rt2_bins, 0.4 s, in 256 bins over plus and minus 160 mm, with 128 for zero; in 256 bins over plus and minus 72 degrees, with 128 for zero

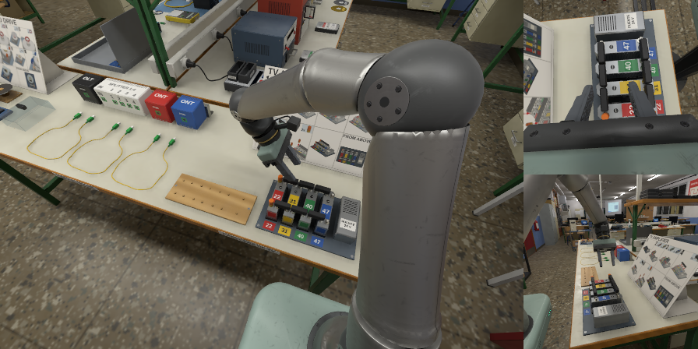R 405 221 164, 0 -59 -81, -100 0 0, 49. Camera 2 174 676, 56 19 -81, 33 -94 0

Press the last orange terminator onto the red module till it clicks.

0 110 85 145 176 128 128 112
